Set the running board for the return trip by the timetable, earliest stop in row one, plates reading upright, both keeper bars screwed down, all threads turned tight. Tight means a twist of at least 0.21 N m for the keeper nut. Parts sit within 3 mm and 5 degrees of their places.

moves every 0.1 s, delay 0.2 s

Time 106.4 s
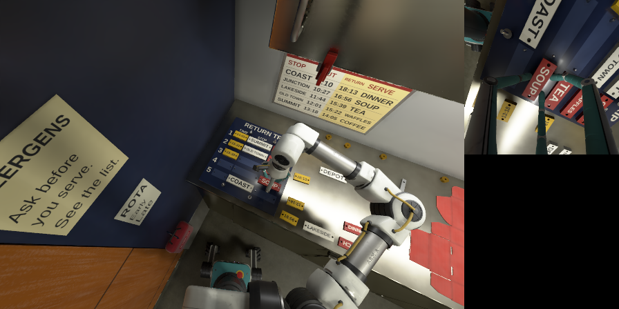C563 R539700318500600501543499590045t500469699i523515699m476514699e616643276

R513467503500517500500t500497500i503501500m497502500e507487490
R529466507500534500500t500498500i505502500m496502500e513486482
R544475511500550501500e519490474
R553486513500561501500m498501500
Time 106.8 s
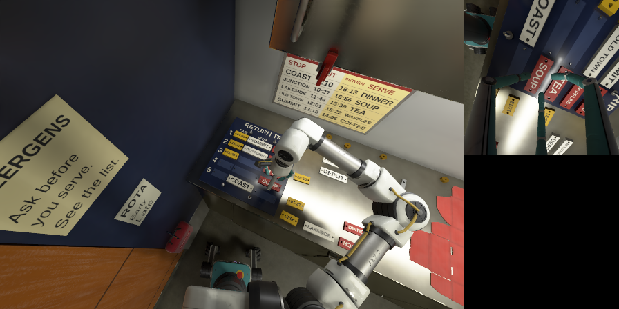C563 R543691319500600501557499582052t500466699i527516699m472516699e617639274

R557495514500566500500
R559498515500568500500
R559499515500568500500i501500500
R559499515500568500500e515502476
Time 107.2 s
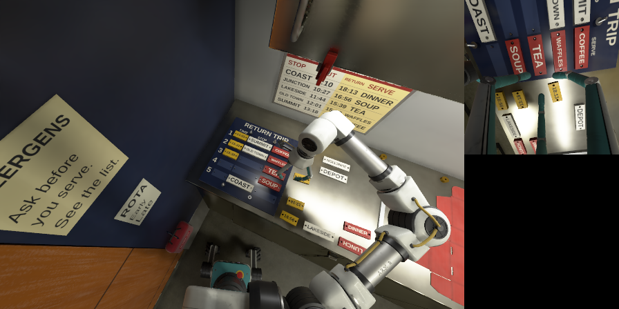C563 R562688324499600501597500523055t500466699i529517699m470517699e624638265

R558499515500569500500e512502480
R558499515500569500500e510500482
R558498515500569500500
R558498515500568499500
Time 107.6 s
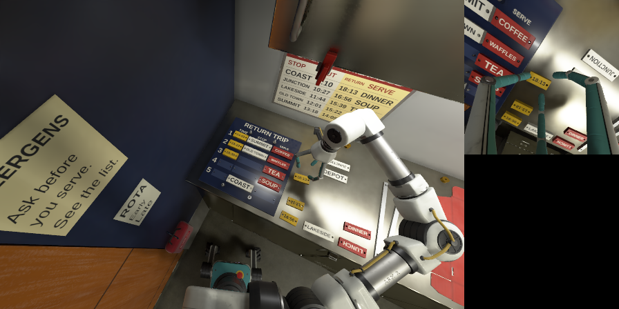C563 R582688330499600501584501445056t500466699i530517699m470517699e629639257

R559498515500568499500
R558500515500568499500
R556504514500566500500
R552510513500561500500e501501499
